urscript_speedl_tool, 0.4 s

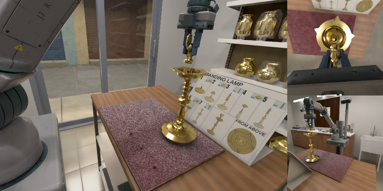R 169 50 537, -1 100 -1, 62 0 -78, 26. Camera 447, 2 40 92, 100 -6 0

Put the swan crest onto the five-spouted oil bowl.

speedl(in_tool([0.049, -0.004, 0.029, 0.00, 0.00, 0.00]), a=5)
rq_move(255)
